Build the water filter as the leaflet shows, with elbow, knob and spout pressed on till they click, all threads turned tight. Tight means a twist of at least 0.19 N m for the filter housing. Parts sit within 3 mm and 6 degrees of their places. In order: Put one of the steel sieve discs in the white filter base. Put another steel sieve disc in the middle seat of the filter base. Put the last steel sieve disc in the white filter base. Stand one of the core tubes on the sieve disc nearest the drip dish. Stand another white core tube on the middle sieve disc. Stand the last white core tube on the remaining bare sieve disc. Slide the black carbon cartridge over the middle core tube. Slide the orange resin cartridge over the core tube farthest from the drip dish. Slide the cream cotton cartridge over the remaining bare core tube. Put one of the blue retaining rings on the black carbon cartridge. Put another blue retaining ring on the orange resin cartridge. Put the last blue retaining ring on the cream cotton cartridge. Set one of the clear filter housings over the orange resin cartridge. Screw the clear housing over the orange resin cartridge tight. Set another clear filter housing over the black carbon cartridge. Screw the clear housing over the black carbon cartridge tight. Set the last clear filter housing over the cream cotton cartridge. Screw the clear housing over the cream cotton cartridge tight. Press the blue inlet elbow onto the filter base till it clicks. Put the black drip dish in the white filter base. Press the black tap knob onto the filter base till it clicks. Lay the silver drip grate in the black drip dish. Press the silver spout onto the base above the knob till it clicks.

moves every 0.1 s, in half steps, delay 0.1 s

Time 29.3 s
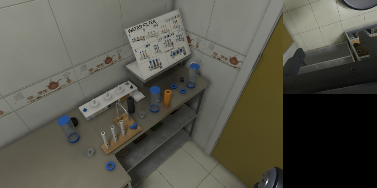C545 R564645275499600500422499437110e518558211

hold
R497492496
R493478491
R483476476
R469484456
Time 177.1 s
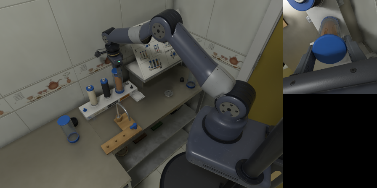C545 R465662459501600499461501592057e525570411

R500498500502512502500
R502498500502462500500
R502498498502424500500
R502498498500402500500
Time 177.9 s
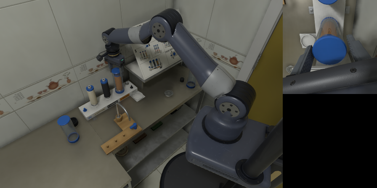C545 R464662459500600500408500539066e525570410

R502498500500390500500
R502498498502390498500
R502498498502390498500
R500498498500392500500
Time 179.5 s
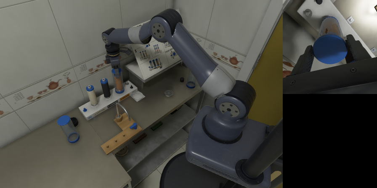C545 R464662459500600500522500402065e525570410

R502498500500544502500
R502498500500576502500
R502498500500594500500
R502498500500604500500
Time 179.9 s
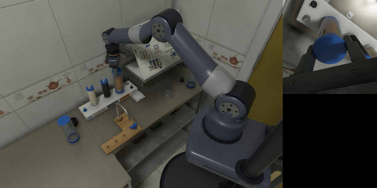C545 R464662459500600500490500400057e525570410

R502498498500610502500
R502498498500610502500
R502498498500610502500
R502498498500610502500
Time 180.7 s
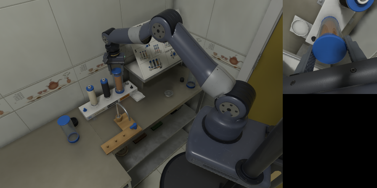C545 R465662459501600500404501527057e525570411

R500498498502610502500
R500498498502608502500
R498498498502600502500
R498498498502586502510
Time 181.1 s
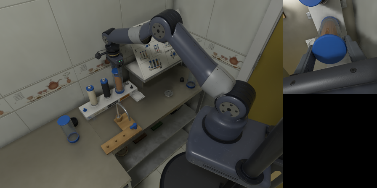C545 R465662459501600499454501589057e525570411

R498498500502552502509
R498498500502512502500
R502500500502468500500
R502498498502434500500
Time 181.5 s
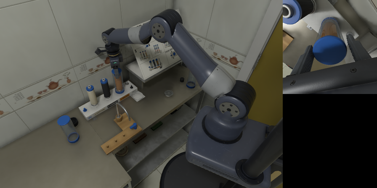C545 R464662459500600500482501598066e525570411

R502498498500410500500
R502498500500396500500
R502500500500392500500
R502498500500392498500
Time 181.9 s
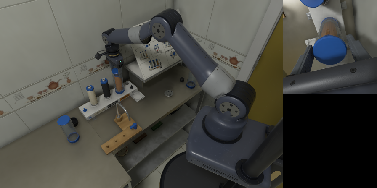C545 R464662459500600500421500561066e525570410

R502498500500390498500
R502498498500388500500
R502498498500390500500
R502498500500392500500
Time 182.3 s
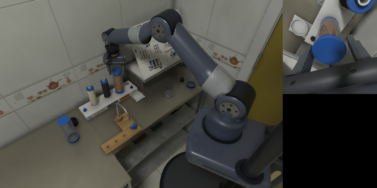C545 R465662459500600500401500483066e525570410

R502500500500392500500
R502500500500390500500
R502498498502390500500
R502498498502392500500
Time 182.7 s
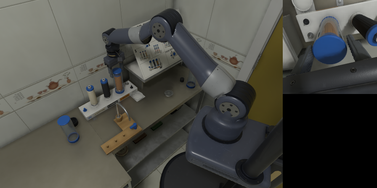C545 R465662459500600500437500422066e525570411

R500498498500392498500
R502498500500392498500
R502498500500404500500
R502498500500420500500
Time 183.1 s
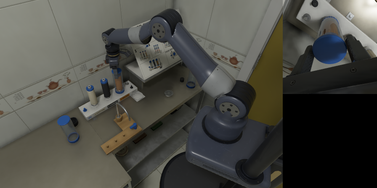C545 R465662459500600500523500403066e525570411

R502498498500452500500
hold
hold
hold
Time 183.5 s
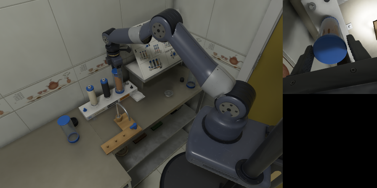C545 R465662459500600500550500414066e525570410

R500500500502504500486
R500500500502514500500
R502498498500536500500
R502498500500560502500
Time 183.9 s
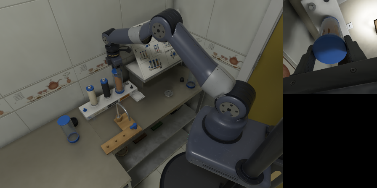C545 R464662459500600500546500411057e525570410

R502498500500584502500
R502498500500602502495
R502498500500610500500
R502498498500610502500
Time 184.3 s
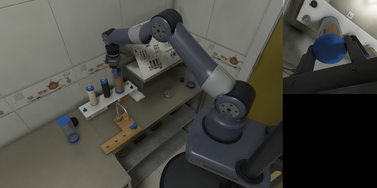C545 R464662459500600500478500402057e525570410

R502498498500608502500
R502498498500606502500
R502498498498594502500
R500498498498576502500
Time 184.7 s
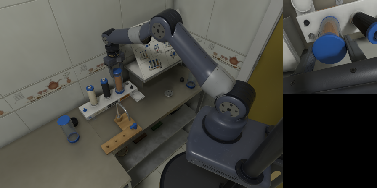C545 R465662459501600501420501440057e525570410

R500498498500554502500
R500498498500542502500
R500498498500536502500
R500498498500538502500
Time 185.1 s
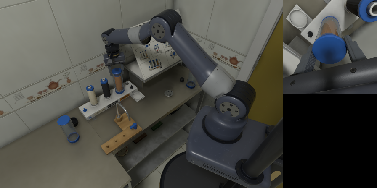C545 R465662459501600500401501486057e525570411

R500498498500538502500
R500498498500538502500
R500498498500538504500
R500498498500538504500
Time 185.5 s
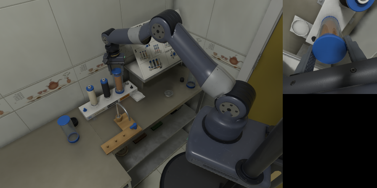C545 R465662459502600500401502511057e525571411

R498498498500536502500
R498498498502536502500
R498498498502538504500
R498498498502538504500
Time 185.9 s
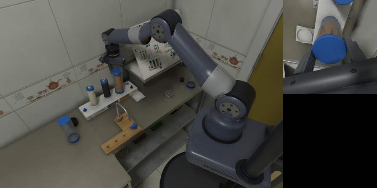C545 R465662459502600500408502538057e525571411

R498498498502538504500
R498498498502538502500
R498498498502538502500
R498498498502538504500
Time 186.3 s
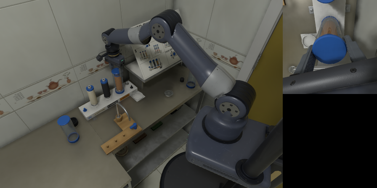C545 R465662459502600499425502566057e525571411

R498498498502528502500
R498498498502518502500
R502498498500492500500
hold
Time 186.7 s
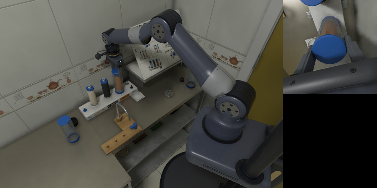C545 R465662459501600499437502577057e525571411

hold
hold
hold
R502498498500498500511
hold
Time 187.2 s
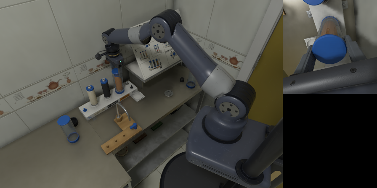C545 R465662459501600499433502574057e525571411

hold
hold
R500488500
R500468500
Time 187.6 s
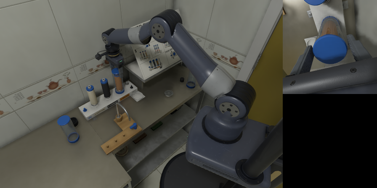C545 R465662459502600499433502574068e525571411

R506452499500496500500
R517444496500492500500
R540448489500486500500
R573458481500478500500
